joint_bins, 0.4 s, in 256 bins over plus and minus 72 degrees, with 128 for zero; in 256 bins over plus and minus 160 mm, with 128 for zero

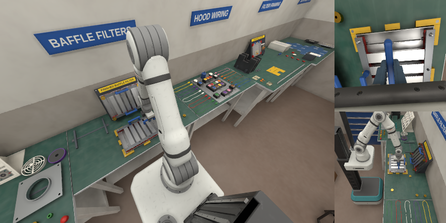R joints 7 28 130 0 18 -96, 468 -53 95, 7 -1 -100, -100 3 -7, 13. Torso joints 543. Base. Camera -13 107 769, 53 -36 -77, -56 -83 0

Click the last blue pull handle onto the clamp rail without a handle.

108 120 144 125 127 149 1 128 128 128 128
